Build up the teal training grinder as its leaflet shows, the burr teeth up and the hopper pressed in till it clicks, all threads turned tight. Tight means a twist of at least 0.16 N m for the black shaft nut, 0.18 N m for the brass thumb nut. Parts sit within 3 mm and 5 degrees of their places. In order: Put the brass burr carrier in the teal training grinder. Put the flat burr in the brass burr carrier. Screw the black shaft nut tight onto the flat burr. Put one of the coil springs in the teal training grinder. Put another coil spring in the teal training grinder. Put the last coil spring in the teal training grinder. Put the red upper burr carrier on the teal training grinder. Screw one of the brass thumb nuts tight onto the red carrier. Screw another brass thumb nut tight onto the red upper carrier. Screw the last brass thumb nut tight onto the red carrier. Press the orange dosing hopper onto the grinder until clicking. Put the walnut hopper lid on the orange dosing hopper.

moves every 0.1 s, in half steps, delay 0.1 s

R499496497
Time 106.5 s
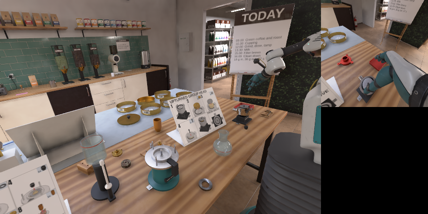C522 R650579509456587524543497590096t515488623i521606624m504606625r487607622l472604602e727504451

Rm500498500
Ri498500500m500481499r500489501l500498501
Ri496500500m500456485r500458494l502476507
Ri495500500m502444462r502436467l506446496
Ri496500500m502457456r503447447l507438468
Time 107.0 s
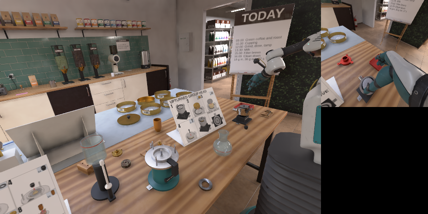C522 R650579510456587524543497590082t515488623i518606624m504563611r488565615l474579609e727504451

Rm502480467r502475452l504460454
Rm501495486
Rm500499493l501500483
Rm500500495r500500498l501500495
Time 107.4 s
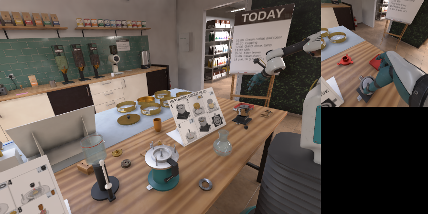C522 R650579510456587524543497590072t515488623i515605624m506543578r490540568l478539564e727504451

Rl501499497 B500502504
Rl500500498 B500507515
B500515530
B500522544
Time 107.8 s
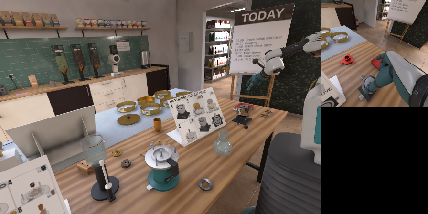C522 R643579507455586522539497592072t515488623i515605624m506543574r490540567l478539560e721504451

B500528556
B500533566
B499536572
B499537576
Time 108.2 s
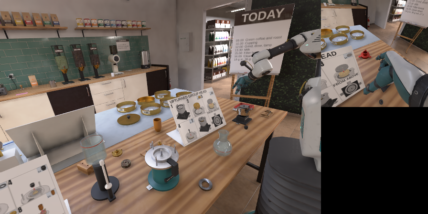C522 R614579494453587515524497597072t515488623i515605624m506543574r490540567l478539560e704503451

B498537576
B499536572
B499532565
B500528557
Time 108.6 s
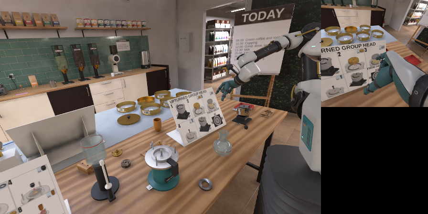C522 R581579469450587505503497600072t515488623i515605624m506543574r490540567l478539560e678504447

B500522544
B500515530
B500507514
B502503509
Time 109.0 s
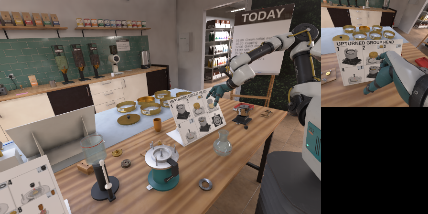C522 R564579452450587499491496600072t515488623i515605624m506543574r490540567l478539560e661505442

B508503517
B515507532
B521511546
B527514559
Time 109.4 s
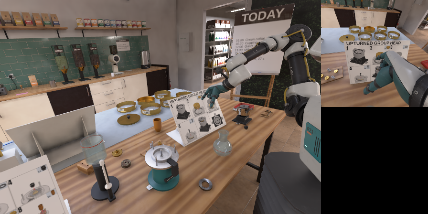C522 R555579447450586495485497599072t515488623i515605624m506543574r490540567l478539560e653504441

B531517568
B532518573
B533519576
B533519575
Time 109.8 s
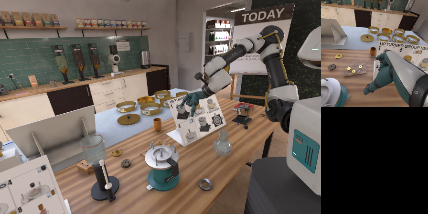C522 R517579419453587484463497593072t515488623i515605624m506543574r490540567l478539560e612504435

B531517569
B527515562
B522512550
B517509537
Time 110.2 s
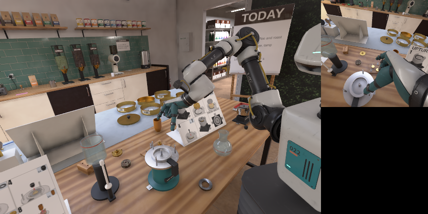C522 R495580393456587477448497585072t515488623i515605624m506543574r490540567l478539560e589504427

B510505522
hold
hold
R504496499
